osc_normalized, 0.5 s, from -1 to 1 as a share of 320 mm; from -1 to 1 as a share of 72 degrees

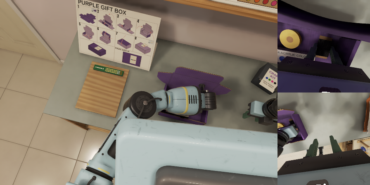R 485 -254 211, 0 -1 -100, 1 -100 1, 40. L 541 -65 20, 20 0 -98, 2 -100 0, 42. Base. Camera 214 151 977, 31 8 -95, 27 -96 0

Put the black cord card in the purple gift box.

[0.000, 0.000, 0.000, 0.000, 0.000, 0.000, 0.28, 0.000, 0.002, -0.003, 0.000, 0.000, 0.000, 0.04, 0.000, 0.000, 0.000]
